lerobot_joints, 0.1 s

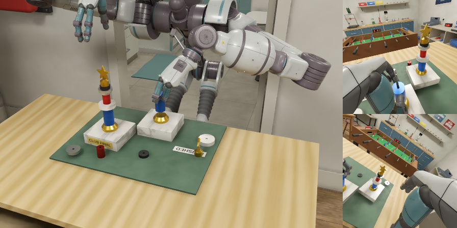R joints 152 50 -77 120 -94 97 -111, 637 -136 1168, 0 0 -100, 100 0 0, 119, tips 21 -14 152, 30 130 154, 6 130 155. L joints 108 58 -56 124 69 -74 71, 700 133 974, -1 -41 -91, -100 1 1, 16, tips 25 -32 133, 26 -83 135, 9 -56 79. Torso joints 273. Camera 1710 580 1558, -80 -32 -51, -36 93 -1
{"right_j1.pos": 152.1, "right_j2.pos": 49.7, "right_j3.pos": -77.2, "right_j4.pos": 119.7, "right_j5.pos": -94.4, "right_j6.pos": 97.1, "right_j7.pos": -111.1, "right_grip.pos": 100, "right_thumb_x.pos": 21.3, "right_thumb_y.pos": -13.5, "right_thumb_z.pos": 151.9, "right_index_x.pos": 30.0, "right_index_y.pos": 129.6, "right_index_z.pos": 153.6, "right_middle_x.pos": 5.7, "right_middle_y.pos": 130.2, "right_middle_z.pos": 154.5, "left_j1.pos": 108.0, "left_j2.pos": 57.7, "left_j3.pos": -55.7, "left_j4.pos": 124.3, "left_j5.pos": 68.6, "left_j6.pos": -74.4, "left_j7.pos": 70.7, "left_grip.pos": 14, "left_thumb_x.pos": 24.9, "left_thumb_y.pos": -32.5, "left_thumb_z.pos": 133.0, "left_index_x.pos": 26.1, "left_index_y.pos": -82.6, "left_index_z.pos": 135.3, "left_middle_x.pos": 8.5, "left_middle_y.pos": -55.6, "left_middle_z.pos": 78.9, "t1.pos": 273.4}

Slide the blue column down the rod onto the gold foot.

{"right_j1.pos": 152.3, "right_j2.pos": 49.6, "right_j3.pos": -77.1, "right_j4.pos": 119.6, "right_j5.pos": -94.3, "right_j6.pos": 97.3, "right_j7.pos": -111.1, "right_grip.pos": 100, "right_thumb_x.pos": 21.2, "right_thumb_y.pos": -13.5, "right_thumb_z.pos": 151.9, "right_index_x.pos": 30.0, "right_index_y.pos": 129.5, "right_index_z.pos": 153.6, "right_middle_x.pos": 5.7, "right_middle_y.pos": 130.2, "right_middle_z.pos": 154.5, "left_j1.pos": 107.4, "left_j2.pos": 58.4, "left_j3.pos": -57.4, "left_j4.pos": 124.7, "left_j5.pos": 67.2, "left_j6.pos": -72.6, "left_j7.pos": 71.2, "left_grip.pos": 1, "left_thumb_x.pos": 24.9, "left_thumb_y.pos": -34.0, "left_thumb_z.pos": 132.5, "left_index_x.pos": 26.6, "left_index_y.pos": -79.1, "left_index_z.pos": 134.3, "left_middle_x.pos": 8.6, "left_middle_y.pos": -54.9, "left_middle_z.pos": 79.4, "t1.pos": 271.5}
